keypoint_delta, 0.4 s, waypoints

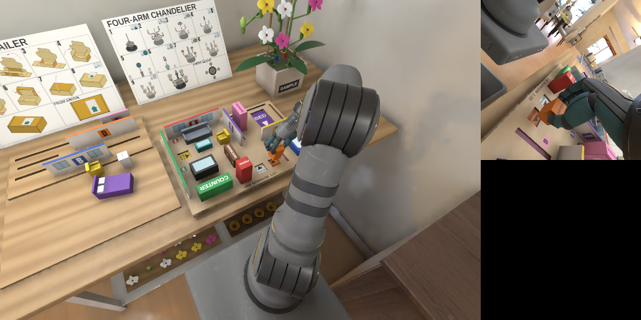R 110 524 434, -15 99 4, -87 -11 -48, 25, tips 13 20 105, 17 57 105, 3 58 105. Base. Camera 613, 0 80 60, 100 0 0

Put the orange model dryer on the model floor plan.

R502519500489499493514502506t501513497i500492498m501496499 B500500500
